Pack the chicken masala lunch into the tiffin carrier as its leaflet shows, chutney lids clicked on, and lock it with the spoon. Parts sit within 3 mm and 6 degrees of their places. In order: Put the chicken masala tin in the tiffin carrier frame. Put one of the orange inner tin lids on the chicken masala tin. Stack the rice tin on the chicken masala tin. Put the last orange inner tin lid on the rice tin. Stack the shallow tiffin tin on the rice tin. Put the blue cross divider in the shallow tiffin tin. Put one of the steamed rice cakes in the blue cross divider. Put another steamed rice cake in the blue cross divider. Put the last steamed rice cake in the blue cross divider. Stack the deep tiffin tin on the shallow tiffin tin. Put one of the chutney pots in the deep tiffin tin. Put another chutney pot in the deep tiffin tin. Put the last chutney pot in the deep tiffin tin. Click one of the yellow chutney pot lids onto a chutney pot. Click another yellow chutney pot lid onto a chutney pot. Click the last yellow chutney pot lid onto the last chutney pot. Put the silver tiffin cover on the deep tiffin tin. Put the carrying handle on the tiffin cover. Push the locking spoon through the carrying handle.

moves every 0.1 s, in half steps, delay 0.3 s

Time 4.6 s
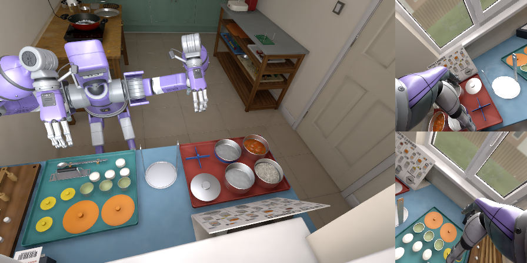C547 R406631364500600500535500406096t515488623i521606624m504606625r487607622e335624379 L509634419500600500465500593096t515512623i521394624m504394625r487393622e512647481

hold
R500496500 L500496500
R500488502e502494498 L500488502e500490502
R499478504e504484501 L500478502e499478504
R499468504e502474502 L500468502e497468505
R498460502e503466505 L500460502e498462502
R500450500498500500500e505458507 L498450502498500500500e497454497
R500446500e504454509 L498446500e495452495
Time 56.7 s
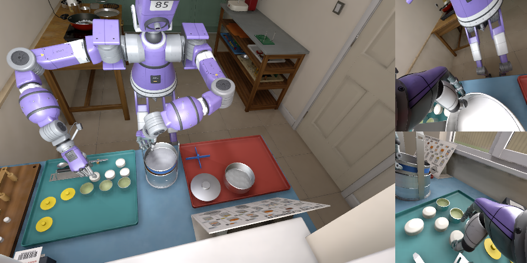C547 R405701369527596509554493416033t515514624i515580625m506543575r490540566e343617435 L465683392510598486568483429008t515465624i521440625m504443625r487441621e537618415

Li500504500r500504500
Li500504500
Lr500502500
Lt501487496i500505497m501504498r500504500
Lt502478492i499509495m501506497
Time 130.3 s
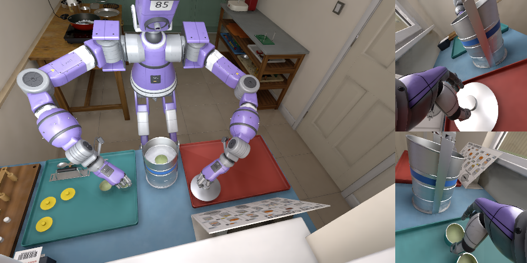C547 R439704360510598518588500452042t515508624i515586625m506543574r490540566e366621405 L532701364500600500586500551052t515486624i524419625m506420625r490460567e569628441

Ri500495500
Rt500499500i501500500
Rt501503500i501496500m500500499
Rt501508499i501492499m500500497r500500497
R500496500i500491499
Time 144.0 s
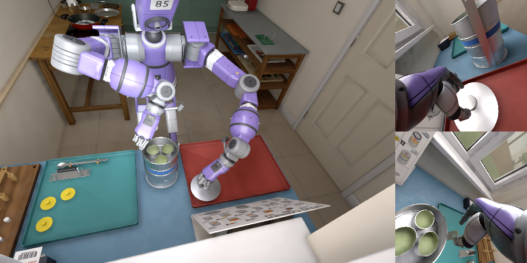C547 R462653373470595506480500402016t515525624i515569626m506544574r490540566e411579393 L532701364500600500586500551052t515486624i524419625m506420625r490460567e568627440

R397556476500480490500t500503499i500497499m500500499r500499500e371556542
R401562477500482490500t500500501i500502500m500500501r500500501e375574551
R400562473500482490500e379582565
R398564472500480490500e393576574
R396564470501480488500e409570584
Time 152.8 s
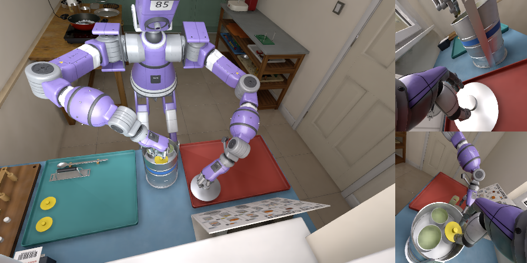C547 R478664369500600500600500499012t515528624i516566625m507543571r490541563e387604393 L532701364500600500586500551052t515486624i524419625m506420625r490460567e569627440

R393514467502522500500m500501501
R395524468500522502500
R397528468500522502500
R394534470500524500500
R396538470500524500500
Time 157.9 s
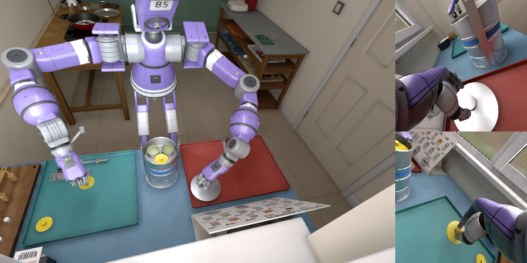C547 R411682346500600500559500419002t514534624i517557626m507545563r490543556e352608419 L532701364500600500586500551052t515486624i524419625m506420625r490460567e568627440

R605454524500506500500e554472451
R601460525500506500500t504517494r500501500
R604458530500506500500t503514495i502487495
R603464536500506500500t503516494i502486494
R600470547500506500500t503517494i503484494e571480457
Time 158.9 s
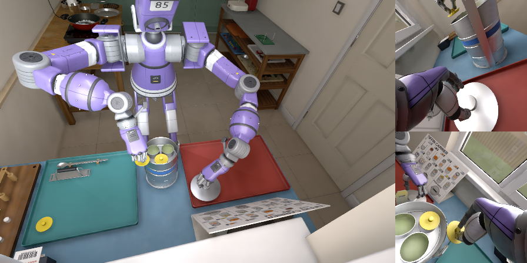C547 R465660363499600500549500413002t515534624i516557625m507545563r490544556e380598397 L532701364500600501586500551052t515486624i524419625m506420625r490460567e569627440

R546512560e559502485
R529518544
R515514524
R508512512500502500500t503511497i501489496
R503508505t502507498i500493498
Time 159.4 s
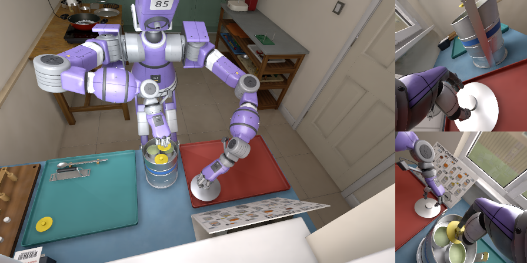C547 R483660381500600500545500411002t515534624i517557626m507545563r490544556e398596391 L532701364500600500586500551052t515486624i524419625m506420625r490460567e568627440

hold
Ri501493498r500499500
hold
R500502498
R499514494502500498500
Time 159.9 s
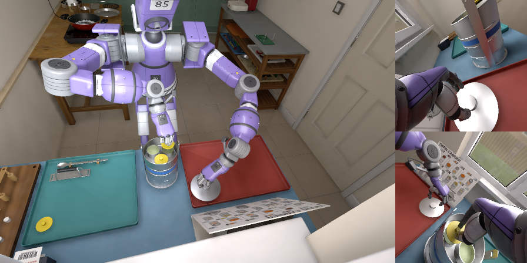C547 R485663385500600500544500410003t516533624i516557626m507545563r490544556e402598390 L532701364500600500586500551052t515486624i524419625m506420625r490460567e568627440

R498526491
R495532493
R498534500
R500528500
R500522500
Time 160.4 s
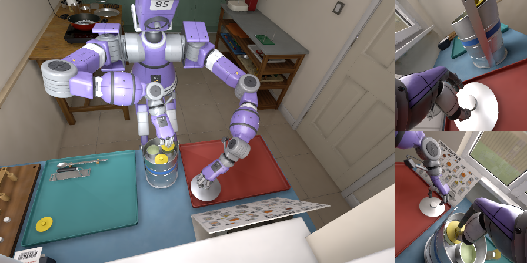C547 R485665384500600501544500410003t516534624i516558626m507545563r490543556e401600389 L532701364500600500586500551052t515486624i524419625m506420625r490460567e568627440

R500522500t500509498m500500501r500500501e500506498
R498526502t500511497i501492497
R500526502t500512497i502488496
R498528502t501514496i503487495m500500499r500501499
Rt501516495i503485494
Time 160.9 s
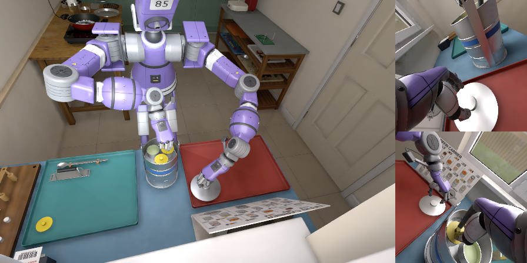C547 R485670383501600500544499410003t516533624i516557626m507545563r490543556e402603389 L531700364500600500586500551052t515486624i524419625m506420625r490460567e568627440

Rt501517494i503484493
R500518502
R500508502
R499502504
R501498504t501513497i502488496
R501498504t500504499i500496499
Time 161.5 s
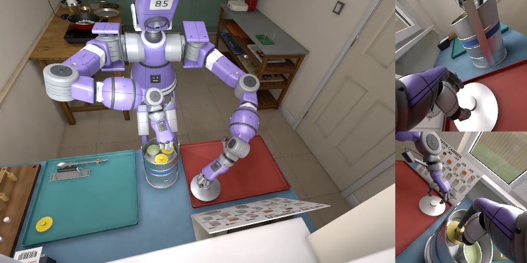C547 R485670383501600500544499410003t516533624i517556625m507545563r490544556e402603389 L531701364500600500586500551052t515486624i524419625m506420625r490460567e568627440

Rt500499500i499500500
Rt500498500i499501500
Rt500498500
Rt500498500i500502500
Rt500497499i500504499
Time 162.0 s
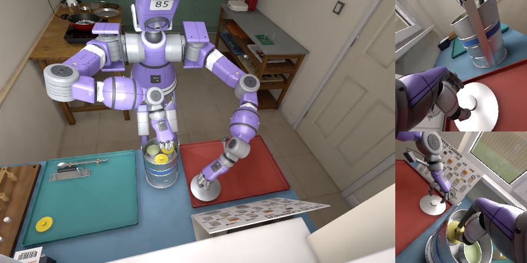C547 R485670384500600501544500410004t515532624i516557626m507545563r490544556e402602389 L532700364500600500586500551052t515486624i524419625m506420625r490460567e568627440

hold
Rt501499500i500505500m500500502r500498504
R500498500t500499501i499505501m500499507r500499505
R500484500m500499505r500499505
R497468495m499499507r500499505
R486462478500502500500m499500505r500499505e478470507
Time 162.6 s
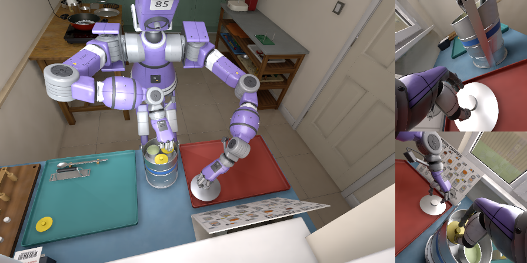C547 R485670384500600501544500410011t515528623i516562625m507545563r490543556e402602389 L532700364500600500586500551052t515486624i524419625m506420625r490460567e568627440

R472470459m500500505r500499504 Le502504502
R454480434500504502500
R439492418499506504500m500500502r500499501e437496516
R427496414498508502500e438496521
R422508419500508502500e435502522
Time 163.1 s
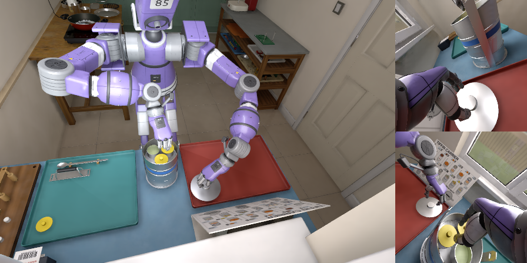C547 R483663380501600500543500410012t515527624i515566626m506544572r490541565e398598390 L532700363500600500586500552052t515486624i524419625m506420625r490460567e568626440

R415518425499506504500
R409518430497506503500
R403528439497506503500
R402530445498506502500e441516532
R402534451500506502500e448514531
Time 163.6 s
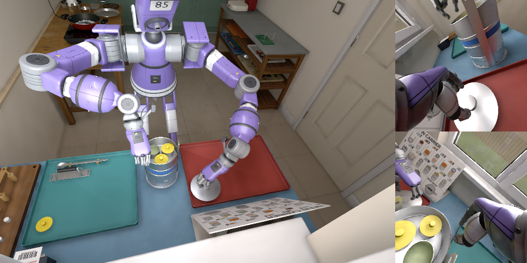C547 R464663359498600500538501408012t515527624i515566626m506543574r490540566e382598395 L532701364500600500586500551052t515486624i524419625m506420625r490460567e569627441

R402536455499508504500e454514531
R403538457499508504500e456518531
R404536455498506502500e463516528
R401542457500506502500e468520525
R402536455497506503500e475516521
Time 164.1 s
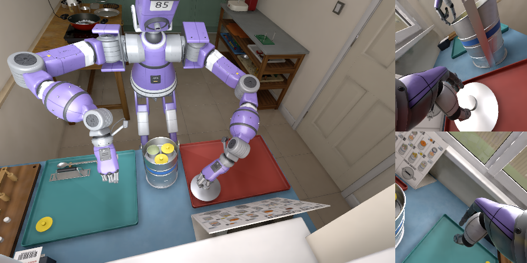C547 R439672346496600499533501406012t515527624i515566626m506543574r490540566e368603403 L532701364500600500586500551052t515486624i524419625m506420625r490460567e569627441

R400538454497506503500e479516518
R402538455498506502500e487514511
R402540455500506502500e492514508
R400538454499506504500e497514503
R401538457499506504500e502516498
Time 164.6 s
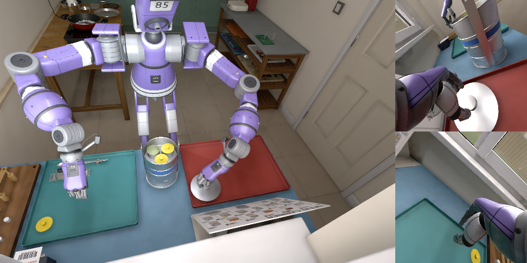C547 R413681334493600498528500404012t515527624i515566626m506543574r490540566e360607409 L532700364500600500586500551052t515486624i524419625m506420625r490460567e569627441

R405540458497506503500e508520494
R409544459498506502500e515526487
R414548462498506502500
R437544469498506502500
R465540484
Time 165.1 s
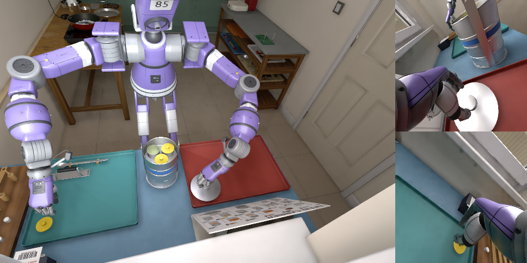C547 R388691323491600498523500403012t515527624i515566626m506543574r490540566e360611410 L532700364500600500586500552052t515486624i524419625m506420625r490460567e568627441

R485524493
R496510499500500502500
R500500498
hold
hold
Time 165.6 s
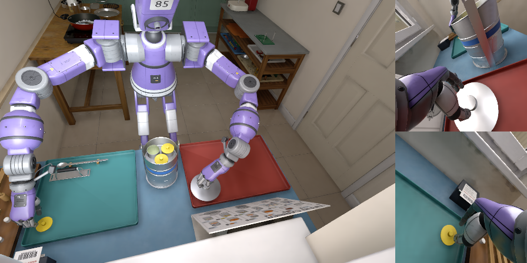C547 R374701317490600498519500402012t515527624i515566626m506543574r490540566e365619407 L532701364500600500586500552052t515486624i524419625m506420625r490460567e568627441

R500522500
R502542500502500500500t500503500i500496500
R502552500t500505500i500494500
R502546498t500505500i500493500
R500530500t500505500i501493500
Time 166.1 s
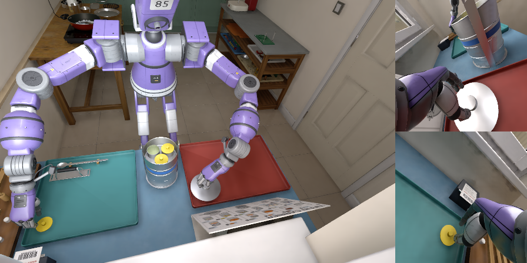C547 R374703317490599498519500402012t515527624i515566626m506543574r490540566e365620406 L532700364500600500586500551052t515486624i524419625m506420625r490460567e568627441

Rt500504500i501493500
Rt500501499i500497499
Rt500507498i501492497m500500499r500500499
Rt501514495i502486494m500500497r500500497
Rt502518494i503482493
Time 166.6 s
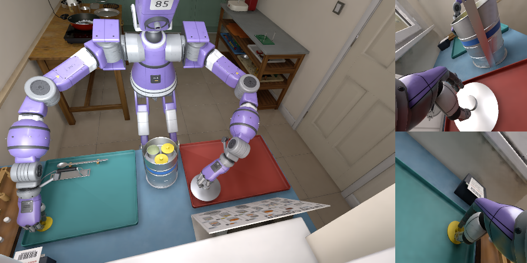C547 R375711316490599498519500402004t515532625i516558626m506544574r490540566e369626405 L532700364500600500586500551052t515486624i524419625m506420625r490460567e568627441

R500498500i503483493m500500497r500500497
R502480500m500500497r500500497
R507458504m500500497e481462504
R530442513500496500500m500500497r500500497e473444508
R556440525500494500500
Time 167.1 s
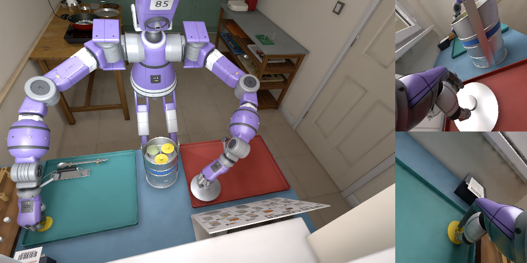C547 R375712317489599499519501402002t515534624i516557626m506544571r490540563e369626405 L532701364500600500586500551052t515486624i524419625m506420625r490460567e568627441

R578440534500494500500m500500497r500501497
R591442541500494500500
R598444545500492500500
R598446547500492498500m500500497r500501499
R600446547502492498500e498476502
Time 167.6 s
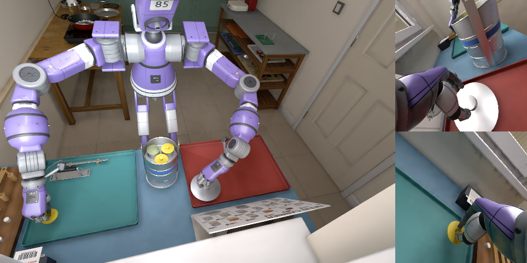C547 R382700320489599498522500402002t515533624i516557625m506544568r490540559e363614407 L532701364500600500586500551052t515486624i524419625m506420625r490460567e568627441

R600446547502490500500e505472495
R598448547502490500500m500501499r500501499e513474489
R598448549500492500500e515476487
R598448547500492498500
R602448546500492498500
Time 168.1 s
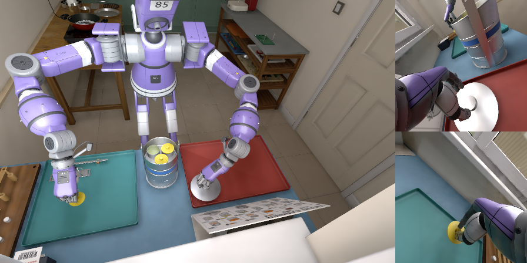C547 R409685333489599497529500404002t515533624i516557625m506544564r490542557e361607409 L531701364500600500586500551052t515486624i524419625m506420625r490460567e569627441

R602452546502492500500
R602458546502492500500e553474465
R605458544502492500500e555470465
R604460546500492500500e566472464
R601466552500492500500e565478468
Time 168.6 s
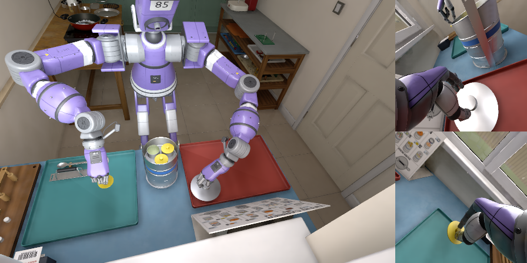C547 R435671345490599496536500407002t515533624i516557625m506545563r490543556e367602404 L532701364500600500586500551052t515486624i524419625m506420625r490460567e569627441

R600464558500490500500e566476472
R587470567502490500500e561480477
R569480575502490500500e549480484
R542490586500490498500e530486493
R519500588500490498500e511492498
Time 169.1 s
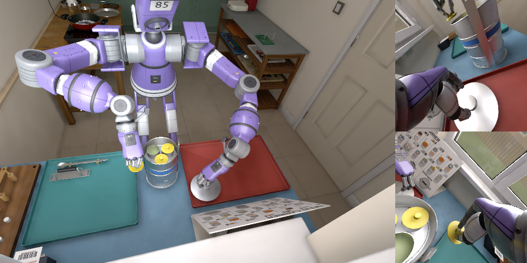C547 R461661357490599495543500410002t515533624i516557625m506545563r490543556e383595396 L532700364500600500586500551052t515486624i524419625m506420625r490460567e569627441

R500512574500492500500
R492518554500494500500
R493516529500496500500
R495518513t504518494i503484494
R497512505502498500500
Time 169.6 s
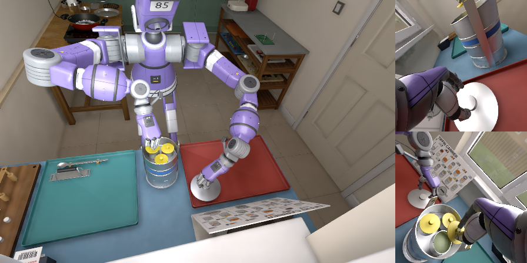C547 R471660378491599495550500413002t515533624i516557625m506545563r490543556e390593394 L531701364500600500586500551052t515486624i524419625m506420625r490460567e569628441

hold
hold
hold
hold
hold
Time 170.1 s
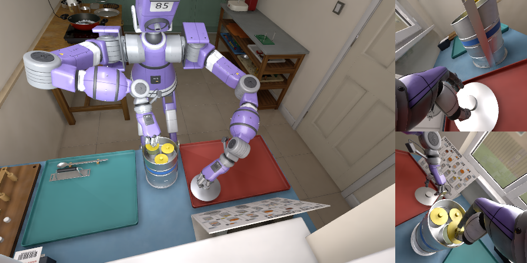C547 R470663382491599495552500415002t516534624i517557626m506545563r490543556e389595393 L532701364500600500586500551052t515486624i524419625m506420625r490460567e569627441

hold
R503512497 L498520500
R503526495500502500500 L498540502500498500500t500497500i500503500m500503500
R503534497 L498550502t500495500i500505500m500505500
R500532498 L500542500t500495500
R500528500 L500526500t500496500i500505500m500505500
R500522500 L500510500t500496500i500504500m500505500
